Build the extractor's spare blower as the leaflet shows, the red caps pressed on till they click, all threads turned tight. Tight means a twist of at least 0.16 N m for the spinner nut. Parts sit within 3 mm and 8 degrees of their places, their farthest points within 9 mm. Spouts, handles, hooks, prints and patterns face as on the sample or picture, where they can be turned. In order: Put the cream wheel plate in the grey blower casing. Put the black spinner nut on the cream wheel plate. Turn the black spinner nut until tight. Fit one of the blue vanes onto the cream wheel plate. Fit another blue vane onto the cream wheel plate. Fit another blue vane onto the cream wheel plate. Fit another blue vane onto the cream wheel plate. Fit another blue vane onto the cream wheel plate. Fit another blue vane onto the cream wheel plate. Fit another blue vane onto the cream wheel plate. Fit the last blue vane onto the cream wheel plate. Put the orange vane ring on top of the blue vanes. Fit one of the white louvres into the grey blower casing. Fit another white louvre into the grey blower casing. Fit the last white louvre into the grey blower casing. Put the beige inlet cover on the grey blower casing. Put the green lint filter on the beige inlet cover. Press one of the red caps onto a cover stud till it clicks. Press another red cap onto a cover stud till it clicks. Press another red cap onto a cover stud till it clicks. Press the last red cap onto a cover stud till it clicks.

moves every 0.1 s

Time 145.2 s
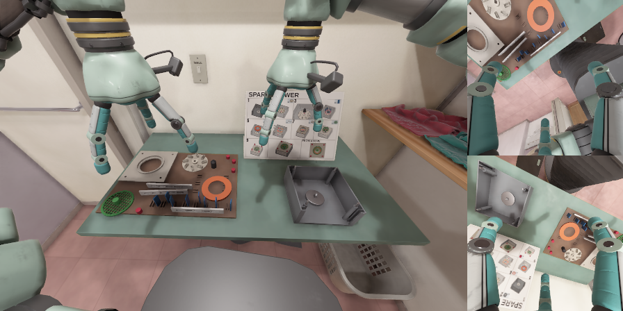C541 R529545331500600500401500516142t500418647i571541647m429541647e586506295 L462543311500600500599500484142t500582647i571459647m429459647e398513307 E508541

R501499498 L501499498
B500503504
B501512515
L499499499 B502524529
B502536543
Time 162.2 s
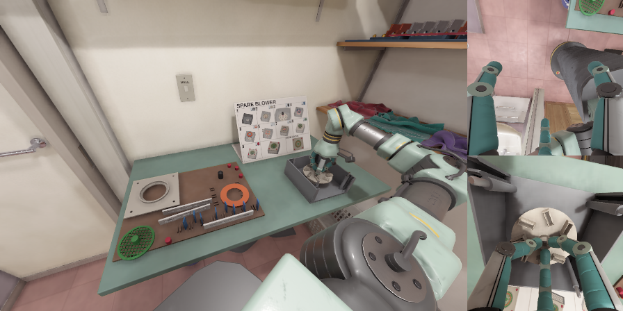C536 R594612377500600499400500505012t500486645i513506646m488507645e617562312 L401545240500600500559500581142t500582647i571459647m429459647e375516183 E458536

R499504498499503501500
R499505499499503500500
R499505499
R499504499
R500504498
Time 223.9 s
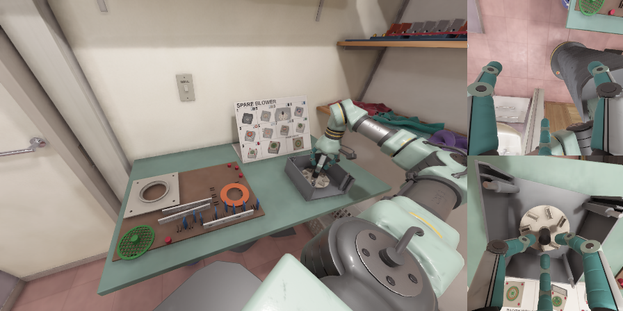C536 R594607377500600501401500512037t500474647i523513647m477513647e618559311 L401544240500600500559500581142t500582647i571459647m429459647e374516183 E458536

R499496498t500504500i496498500m504498500
R492487494500499500500t500505500
R481478489500497500500t500505500i495497500m504497500
R465479481500496500500t500505500i495497500m504497500
R452486474500494500500t500505500i495497500m504497500e496501506
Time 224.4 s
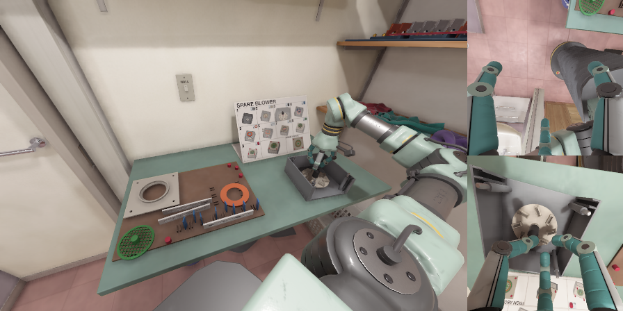C536 R588602374500600501400500509026t500480647i518511647m481511647e618557311 L401544240500600499559500581142t500582647i571459647m429459647e374516183 E458536

R444494469500493500500t500503499i495497498m505498498e494505509
R442498468500493500500t500512495i485491492m515492492e492506512
R441500468499493500500t500504499i495497498m505498498
R441501468499494501500t500508496i490494495m510494495
R441502468499494501500t500494503i507504504m493504504
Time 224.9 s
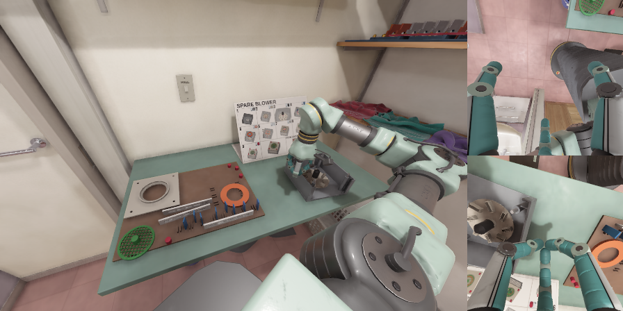C536 R559602360500600501400500498002t500490643i507504642m493504642e614559317 L401545240500600500559500581142t500582647i571459647m429459647e374516183 E458536

R442502467499493501500
R442502467499493500500m493504504
R442503468500493500500
R442506469500493501500
R445511470499493501500
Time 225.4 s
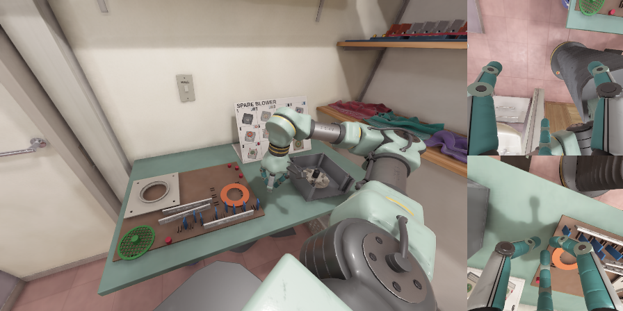C536 R533604346501600501401501487017t500483647i514508646m485508646e603555331 L401545240500600500559500581142t500582647i571459647m429459647e375516183 E458536

R458518476499495501500
R472522483499497501500
R487516491
R496507496500499501500
hold
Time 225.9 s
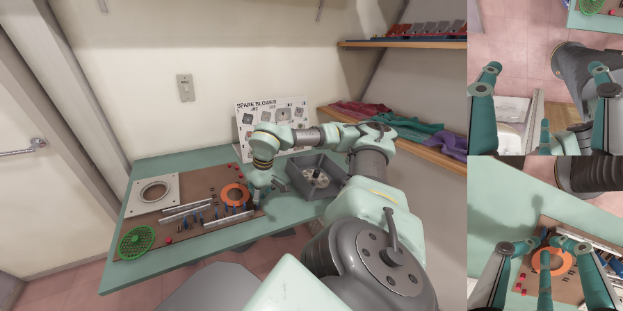C536 R523611341500600500402500483017t500483647i514508646m485508646e593553340 L401545240500600500559500581142t500582647i571459647m429459647e375516183 E458536

hold
hold
hold
hold
R500499499
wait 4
R501499500
hold
hold
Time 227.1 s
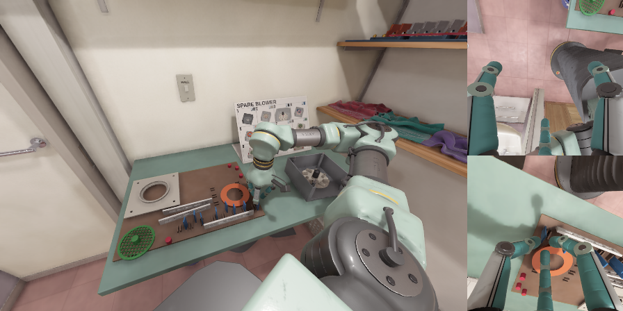C536 R523611341500600500402500483017t500483647i514508646m485508646e594553340 L401545240500600500559500581142t500582647i571459647m429459647e375516183 E458536

hold
R501506499
R501514499500501500500
R501517499
R501515499
hold
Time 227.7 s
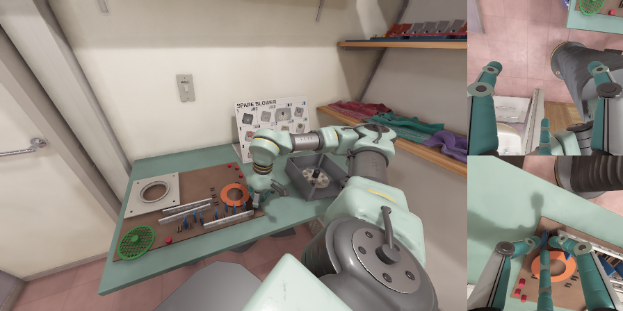C536 R524616341500600500401500483017t500483647i514508646m485508646e594555339 L401545240500600500559500581142t500582647i571459647m429459647e375516183 E458536

R501503499
hold
hold
hold
Rt500505500i496498500m504498500
hold
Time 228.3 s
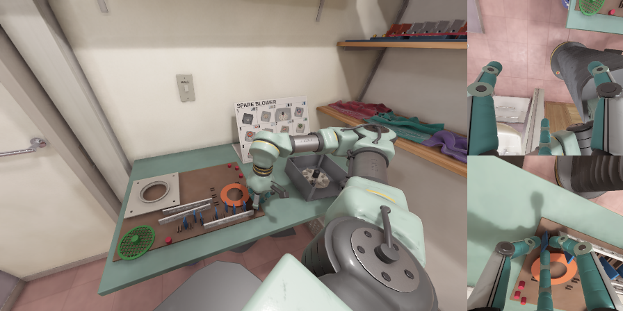C536 R524618341500600500401500483016t500484647i514508646m486508646e594555339 L401545240500600500559500581142t500582647i571459647m429459647e375516183 E458536

Rt500505500m504498500
Rt500505500i496498500m504498500
Rt500505500i496498500m504498500
Rt500501500m500499500
Rt500505497i494496496m506495496
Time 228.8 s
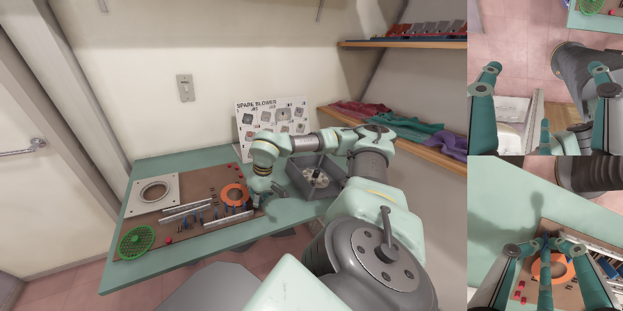C536 R524617341500600500401500483006t500489648i509506647m490507647e594555339 L401545240500600500559500581142t500582647i571459647m429459647e375516183 E458536

Rt500514491i485490488m517489488
Rt500522486i477485481m526485480
Rt500523485i477485480m525485479
Rm523485481
Rt500516490i483488487m517488487
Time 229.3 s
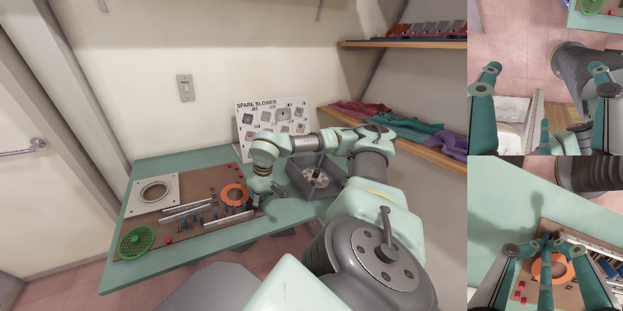C536 R524618341500600500401500483000t500491646i505505644m495505644e594555339 L401545240500600500559500581142t500582647i571459647m429459647e375516183 E458536

Rt500515492i485489489m515489489
hold
Rt500515491
hold
R500492499
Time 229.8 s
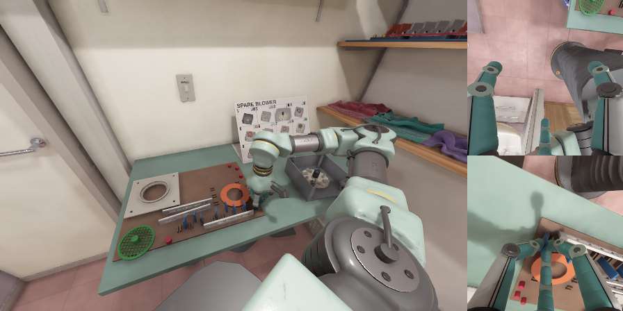C536 R524617341500600500401500483000t500491646i506505644m494505645e594555339 L401545240500600500559500581142t500582647i571459647m429459647e375516183 E458536

R501479500
R509466502500498500500
R521458507500494500500
R535459511500491500500
R545465515500489500500t500518490i482488486m518487486
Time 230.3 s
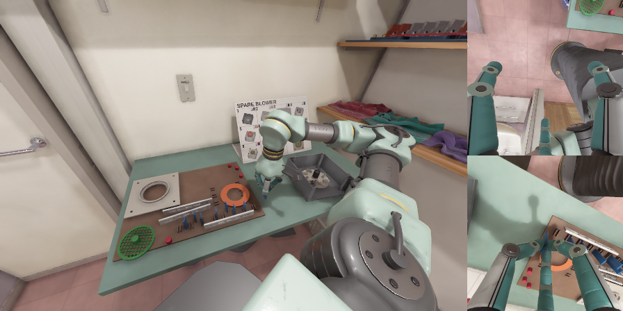C536 R532602344500600500403500476000t500491646i506505644m495505645e600554335 L401545240500600500559500581142t500582647i571459647m429459647e375516183 E458536

R552473517500488500500t500520488i480486484m520486483e531511469
R554479519500488499500t500522486i477485481m523485480e528513468
R556483519500488499500e525513470
R556485520500488499500
R556487519500488499500
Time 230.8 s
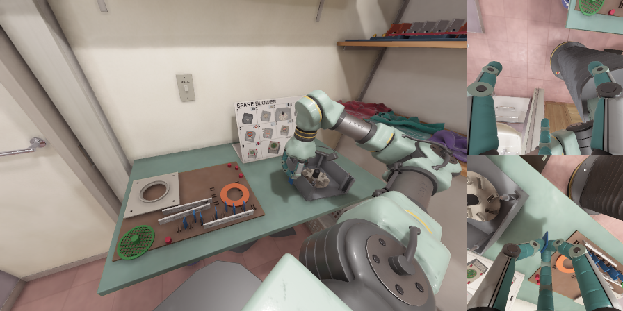C536 R554594352499600499408499461000t500491646i505505644m495505644e612558320 L401544240500600500559500581142t500582647i571459647m429459647e375516183 E458536

R557487519501488499500e519488471 Le500500500
R557487519501487499500
R557489520501487499500t500519488i480486484m520486484
R556496520501488499500t500520487i479486482m521485482e511484478
R555505519501488499500t500521486i478485481m523485481
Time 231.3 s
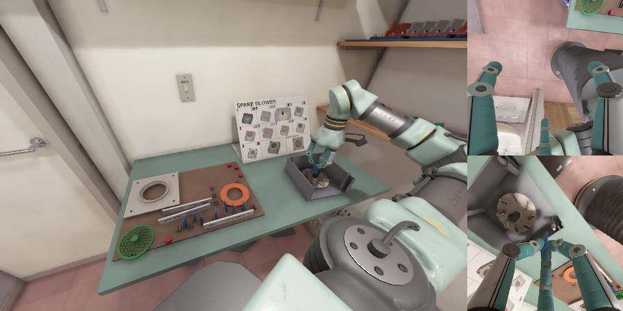C536 R582590362499600500418499443000t500491646i505505644m495505644e620553308 L401544240500600500559500581142t500582647i571459647m429459647e375516183 E458536

R549519516500488499500
R538534512500488499500t500519488i480486484m520486483
R525542508501491499500t500517490i482488486m518488486
R512539503501495500500t500519488i480486484m520486483
R504527500t500521486i478485481m523485481
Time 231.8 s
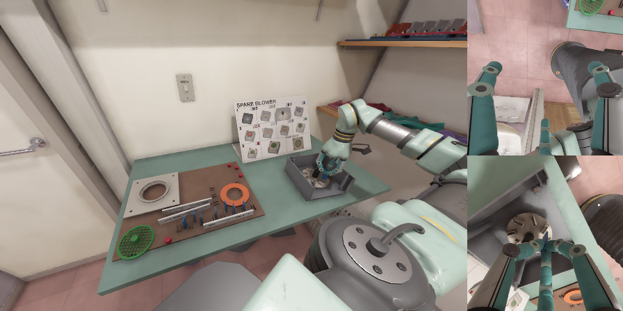C536 R595604367500600500427500432000t500491646i505505644m495505644e622553302 L401544240500600500559500581142t500582647i571459647m429459647e374516183 E458536

R500513499
Rt500516490i483488487m517488487
R499499498t500515492i485489489m515489489
hold
hold
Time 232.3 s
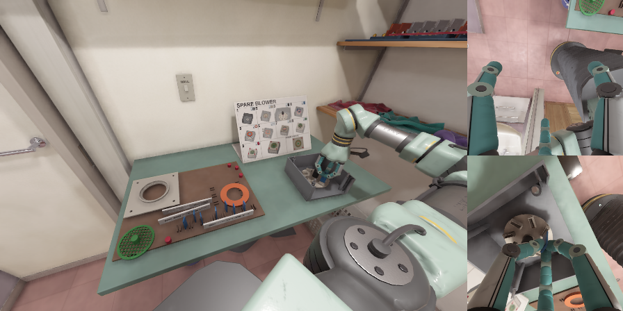C536 R595608367500600500427500432000t500491646i505505644m494505645e622555302 L401544240500600500559500581142t500582647i571459647m429459647e375516183 E458536

Rt500516491
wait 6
R500502498502502498500e501505500
R500506498504504497500
R500510498
R500511499502502499500
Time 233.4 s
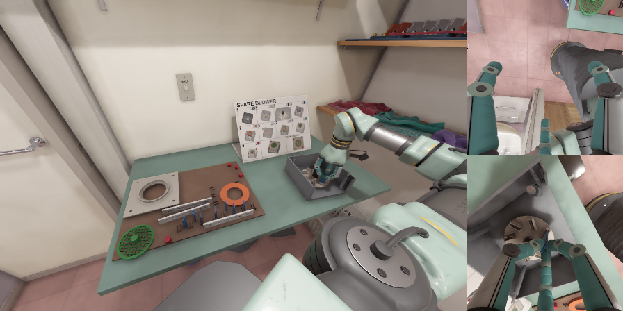C536 R596610367502600503425504434000t500491646i505505644m494505645e623556301 L401544240500600500559500581142t500582647i571459647m429459647e375516183 E458536

R500511499
R500511499
R500508498t500518489i482488486m518488486
Rt500520488i480486484m520486484
Rt500521486i478485481m523485481
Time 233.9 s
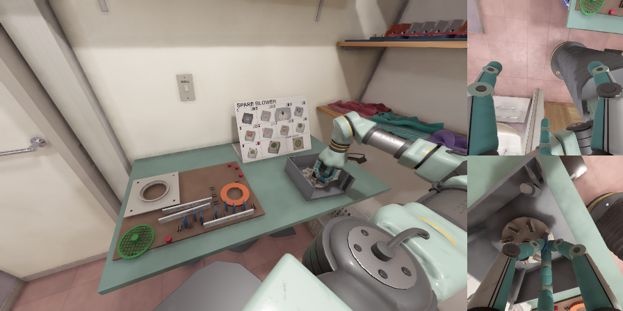C536 R596613367503600504424505435000t500491646i505505644m495505644e623557301 L401544240500600500559500581142t500582647i571459647m429459647e375516184 E458536

hold
R501505500
Rt500516491i483488487m517488487
R501501500t500506497i494496496m506496496
R500499500t500499500i501500500m499500500
R500498500t500498500i502501500m498501500
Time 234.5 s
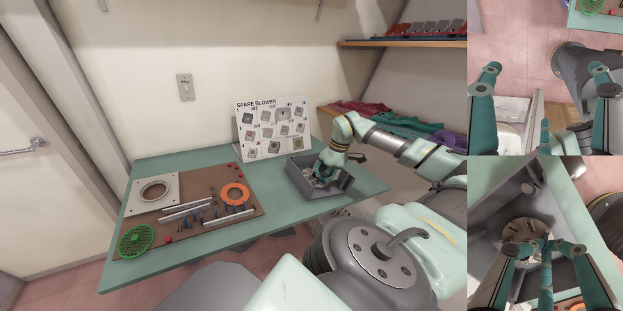C536 R596613367503600504424504435003t500490646i507506644m494506645e623557301 L401544240500600500559500581142t500582647i571459647m429459647e375516183 E458536

R500496499t500497500i502501500m497501500
R500483499t500497500i503501500m497501500
R499468498i502501500
R490457494500502500500e497489507
R477456490500504500500t500498500i502501501m497501501
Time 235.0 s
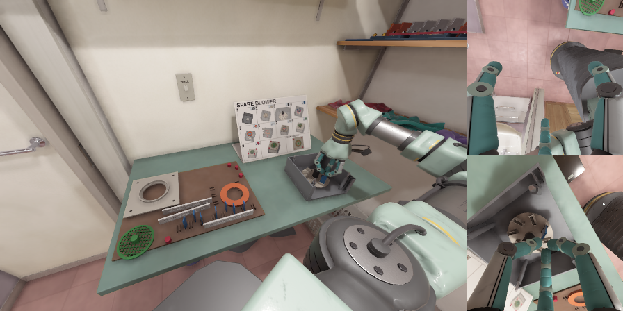C536 R594602366503600503424504436009t500486646i509507644m491508645e623554301 L401544240500600500559500581142t500582647i571459647m429459647e375516183 E458536

R460468486500506500500t500498500i504501501m496501501
R448483482499507501500t500498501i504501502
R441496479499508501500i504501501m497501501
R439502478499508501500t500499500m498500501e487509527
R439504478500508501500t500499500i502500501
